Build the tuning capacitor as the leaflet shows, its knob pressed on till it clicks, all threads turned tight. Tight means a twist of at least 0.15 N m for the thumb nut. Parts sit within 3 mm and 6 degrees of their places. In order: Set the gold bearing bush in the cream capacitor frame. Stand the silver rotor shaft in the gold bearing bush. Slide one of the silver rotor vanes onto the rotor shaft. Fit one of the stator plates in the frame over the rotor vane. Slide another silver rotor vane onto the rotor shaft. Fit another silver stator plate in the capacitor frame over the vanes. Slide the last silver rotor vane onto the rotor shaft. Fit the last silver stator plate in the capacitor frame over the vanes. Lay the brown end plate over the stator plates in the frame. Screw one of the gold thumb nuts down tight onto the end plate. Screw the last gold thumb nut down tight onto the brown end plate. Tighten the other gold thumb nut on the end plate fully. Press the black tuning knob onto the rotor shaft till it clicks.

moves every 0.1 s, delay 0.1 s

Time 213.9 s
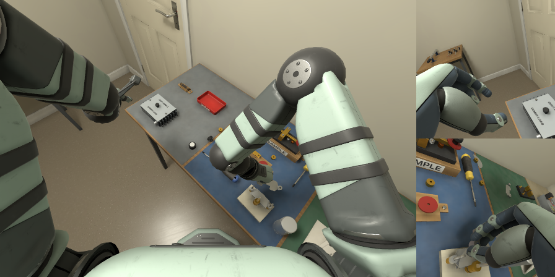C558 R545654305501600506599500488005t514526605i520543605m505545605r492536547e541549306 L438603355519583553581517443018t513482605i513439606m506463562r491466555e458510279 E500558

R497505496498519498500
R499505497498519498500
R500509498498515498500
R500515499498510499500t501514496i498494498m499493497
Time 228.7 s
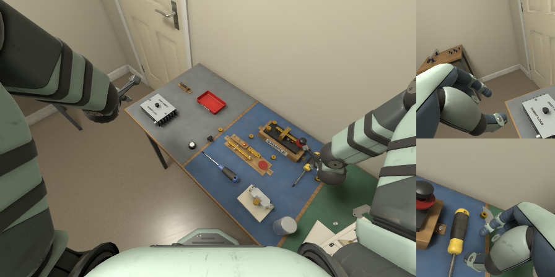C558 R609660321489595529591498541020t512516605i513560605m505536562r491534555e595546294 L437603355519583553581518443018t513482605i513439606m506463562r491466555e457510278 E500558

R538499511506483503500t500501500r501500500e535505474
R540499512506482504500
R543501513507481505500
R543503513506480506500
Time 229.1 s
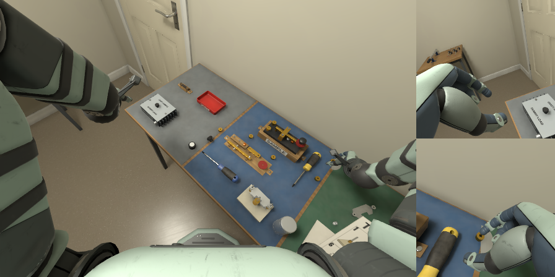C558 R626661327476591533579499561019t513517605i513562605m505536562r492534555e608551285 L437603355519583553581518443018t513482605i513439606m506463562r491466555e457510279 E500558

R541507512506480506500
R537512511505481506500
R530517509504484506500
R520521505503488504500
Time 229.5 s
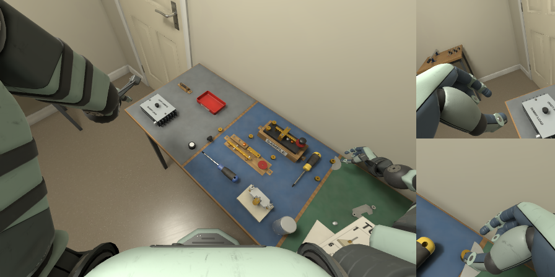C558 R641666331459586530560500580019t513517605i513562605m505536562r492534555e617569277 L437603355519583553581518443018t513482605i513439606m506463562r491466555e457510279 E500558

R509520502503493502500
R502512500502497501500
hold
hold
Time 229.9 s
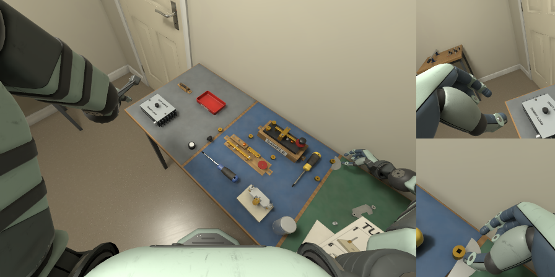C558 R643672332455585529555500584019t513517605i513562605m505536562r492534555e618580274 L437603355519583553581518443018t513482605i513439606m506463562r491466555e457510279 E500558

hold
hold
hold
R498498500
hold
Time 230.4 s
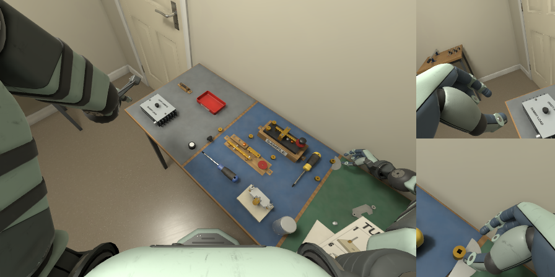C558 R643672332456585529555500584019t513517605i513562605m505536562r492534555e618580274 L437603355519583553581518443018t513482605i513439606m506463562r491466555e457510279 E500558

hold
hold
R494506501
R490515503
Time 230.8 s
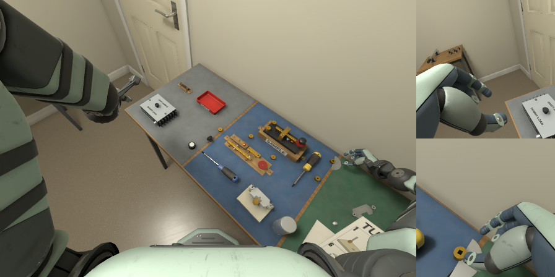C558 R643673332456585529555500584019t513517605i513562605m505536562r492534555e618581275 L437603355519583553581518443018t513482605i513439606m506463562r491466555e457510279 E500558

R488520504
R489520504
R492518503500501500500
R496514501
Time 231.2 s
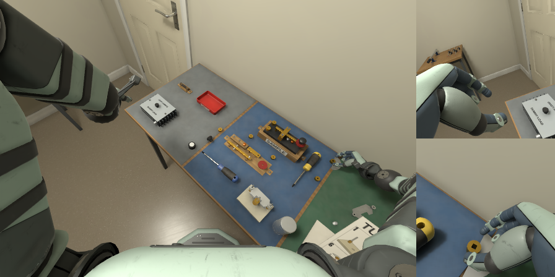C558 R639682334456585529555500583019t513517605i513562605m505536562r492534555e615588276 L437603355519583553581518443018t513482605i513439606m506463562r491466555e457510279 E500558

R498507499
hold
R498501499
Rt499499500
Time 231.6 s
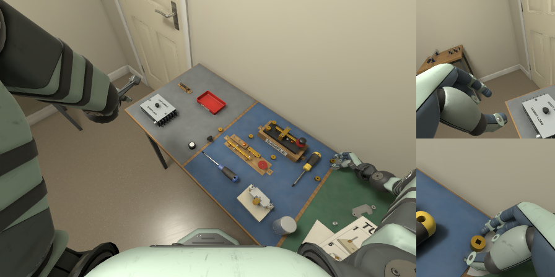C558 R639683334456585530556500583019t514517605i513562605m505536562r492534555e615591276 L437603355519583553581518443018t513482605i513439606m506463562r491466555e457510279 E500558

hold
Rt499502500i500499500
Rt499505500i500495500
hold
Rt499505500i500495500
Rt499506500i500495500
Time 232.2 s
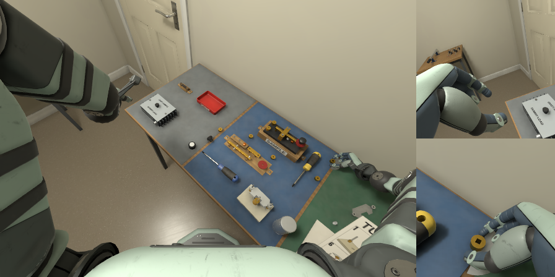C558 R639683334456585530556500583015t514519605i513557605m505536562r492534555e615591276 L437603355519583553581518443018t513482605i513439606m506463562r491466555e457510280 E500558

Ri500495500
Rt499507499i500495500
Rt499508499i500495500
Rt499509499i501495500
